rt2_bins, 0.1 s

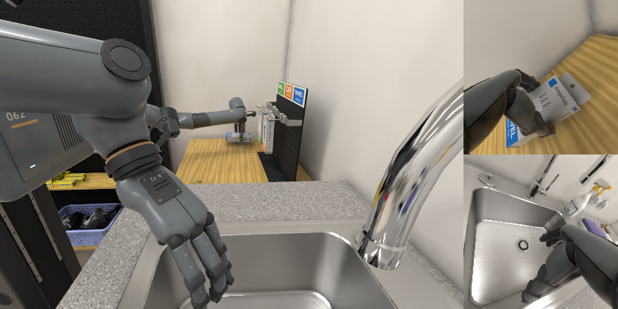R 522 -262 192, 0 0 -100, 82 -57 0, 96, tips 17 -13 122, 29 106 123, 6 107 125, -18 107 121. L 591 691 50, 3 0 -100, -3 -100 0, 72, tips 17 -5 124, 28 -94 126, 6 -93 124, -17 -93 121. Base. Camera 593 -466 440, -5 92 -40, 100 5 0

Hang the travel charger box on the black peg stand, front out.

0 128 128 128 128 128 128 0 128 128 128 128 128 128 128 128 128 128 128 128 128 128 137 128 128 128 104 128 128 128 128 128 128 128 128 128 128 128 128 128 128 128
